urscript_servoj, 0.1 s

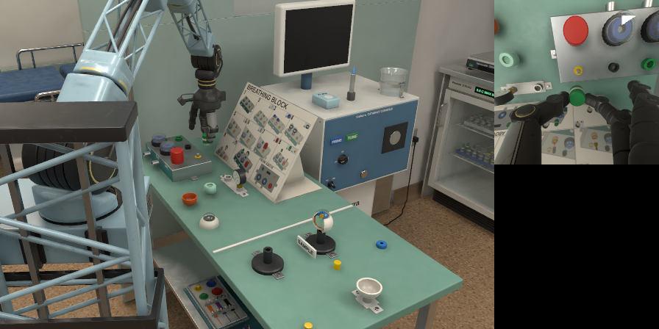R joints 21 47 4 89 -3 43 -35, 780 -227 131, 3 2 -100, 95 33 3, 21, tips 0 -23 174, 30 99 175, 0 22 177, -30 99 175. Torso joints 618. Base. Camera -779 -287 790, 89 -4 -45, -5 -100 0
servoj([0.3669, 0.8213, 0.0781, 1.5454, -0.0474, 0.7535, -0.6114])
rq_move(220)
set_thumb([0.000, -0.023, 0.174])
set_index([0.030, 0.099, 0.175])
set_middle([0.000, 0.022, 0.177])
set_ring([-0.030, 0.099, 0.175])
set_torso([0.618])
set_base([0.000, 0.000, 0.0000])

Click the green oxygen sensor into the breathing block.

servoj([0.2618, 0.8353, -0.0277, 1.5025, 0.0497, 0.7729, -0.2553])
rq_move(244)
set_thumb([0.000, 0.010, 0.157])
set_middle([0.000, -0.030, 0.145])
set_base([0.000, 0.000, 0.0001])
